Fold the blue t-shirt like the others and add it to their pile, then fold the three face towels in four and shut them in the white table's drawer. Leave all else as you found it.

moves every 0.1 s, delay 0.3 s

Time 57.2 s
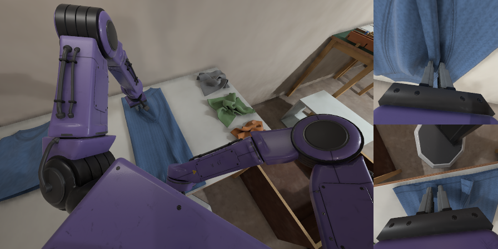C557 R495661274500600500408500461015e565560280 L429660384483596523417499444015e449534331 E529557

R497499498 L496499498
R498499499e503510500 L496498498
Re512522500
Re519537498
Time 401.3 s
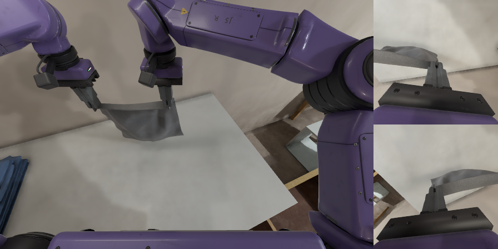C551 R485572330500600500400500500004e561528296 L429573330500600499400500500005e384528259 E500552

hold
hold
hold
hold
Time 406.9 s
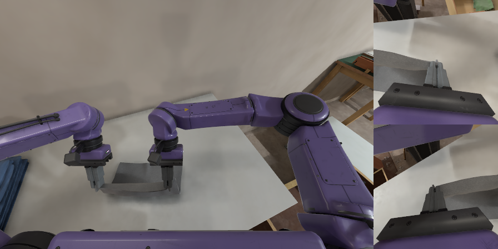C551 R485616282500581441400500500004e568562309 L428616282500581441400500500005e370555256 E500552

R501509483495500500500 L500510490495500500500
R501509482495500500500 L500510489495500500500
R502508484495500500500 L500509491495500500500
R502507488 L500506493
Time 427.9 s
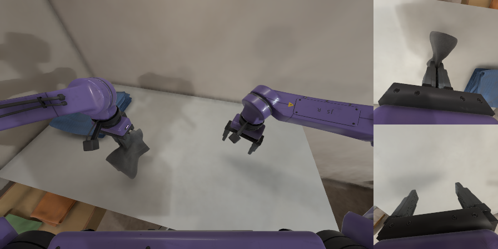C552 R549617320500600500417500556094e620553276 L446605313500600499405500530008e377544266 E500552

R500500500 L501500500500499500500 B481498583
B482498579
B483498574
B484499570
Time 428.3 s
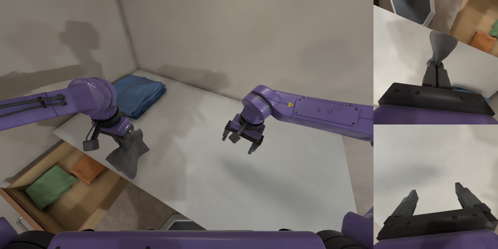C551 R549617320500600500417500556094e620553276 L446605313500600499405500530008e378544266 E500552

B485499564
R501500500 B487499559
B488499552
R501500500 B490499545
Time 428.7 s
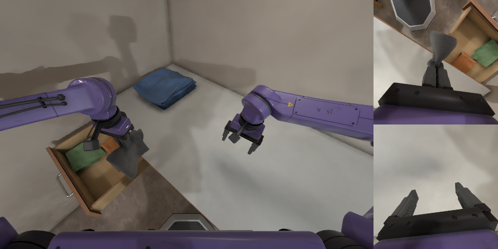C551 R549617320500600500417500556094e620553276 L446605313500600499404500529008e378544266 E500552

R501500500 L501499501 B492499537
B494499529
R501500500 B495499521
L501500501 B497499512
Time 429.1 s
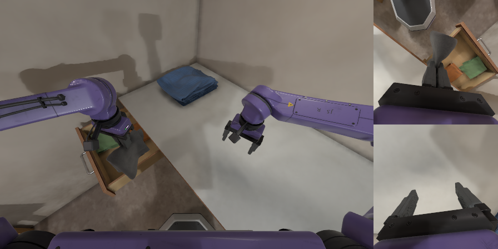C551 R549617320500600500417500556094e620553276 L446605313500600499404500529008e378544266 E500552

R501500499
hold
hold
hold
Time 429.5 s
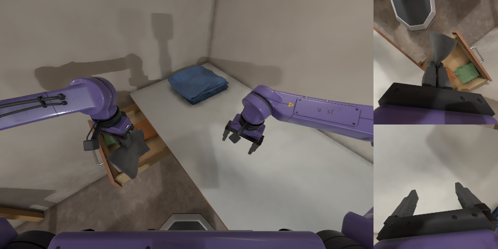C551 R549617320500600500417500556094e620553276 L446605314500600499404500529008e378544266 E500552

R500500500
hold
hold
hold
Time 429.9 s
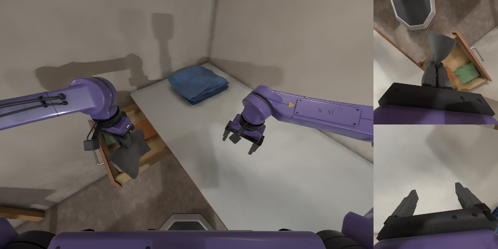C551 R549617320500600500417500556094e620553276 L446605314500600499404500529008e377544266 E500552

B500500500
hold
hold
hold
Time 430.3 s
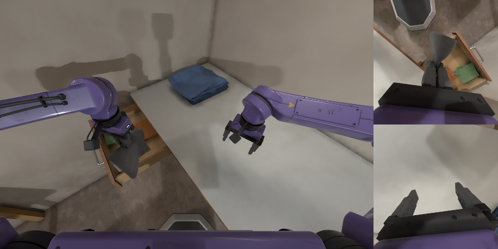C551 R549617320500600500417500556094e620553276 L446605314500600499404500529008e378544266 E500552

hold
hold
hold
hold
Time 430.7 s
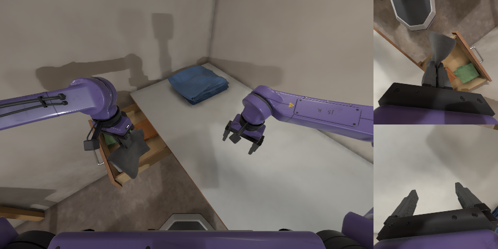C551 R549617320500600500417500556094e620553276 L446605314500600499404500529008e378544267 E500552

hold
hold
hold
hold
hold
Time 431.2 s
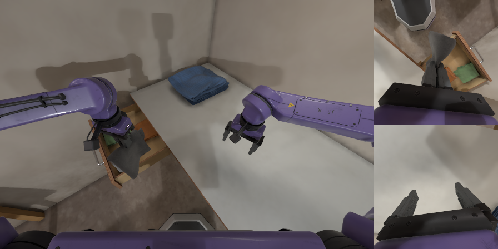C551 R549617320500600500417500556094e620553276 L446605314500600499404500529008e378544266 E500552

hold
hold
hold
hold
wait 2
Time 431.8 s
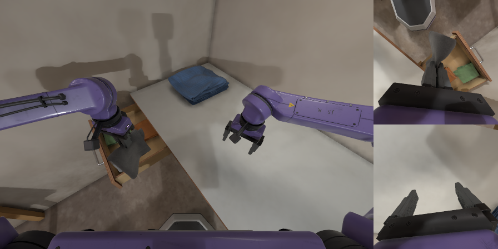C551 R549617320500600500417500556094e620553276 L446605314500600499404500529008e378544266 E500552

hold
hold
hold
hold
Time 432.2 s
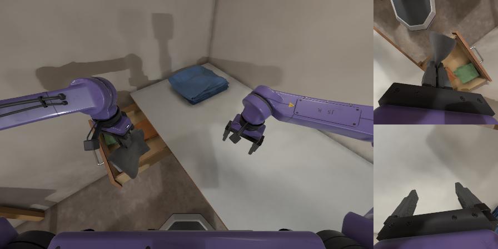C551 R549617320500600500417500556094e620553276 L446605314500600499404500529008e378544266 E500552

L500500498499502499500
L500501495499505498500
L500503492498509497500
L500505489497512496500
L499508489497514496500
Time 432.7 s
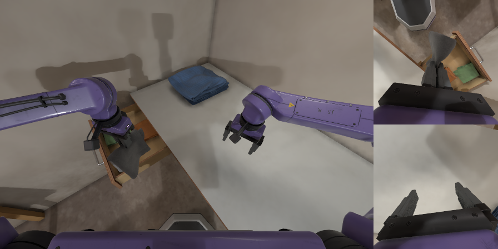C551 R549617320500600500417500556094e620553276 L446605313500600499405500530008e378544266 E500552

L499510489496515495500
L499512490496516495500
L499513490496516495500
L498515492497516495500
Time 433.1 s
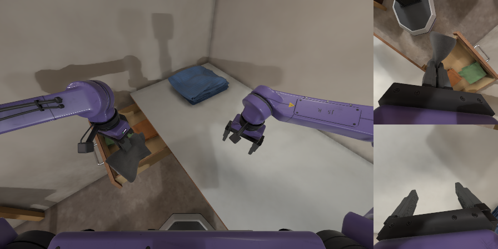C551 R549617320500600500417500556094e620553276 L446607310503600496409505541008e376547265 E500552

L498516493497516495500
L498518494497516495500
L498518494496517495500
L498519495496517495500
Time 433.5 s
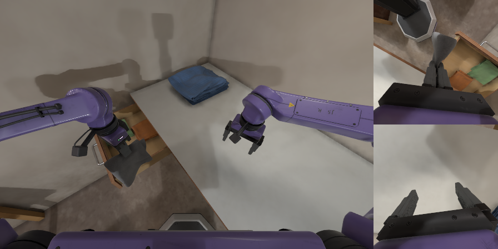C551 R549617320500600500417500556094e620553276 L446611307508599491418511556008e374551263 E500552

L497520496497516495500
L497523498498512495500
L496527498498508496500
L496531499498505498500e497515502
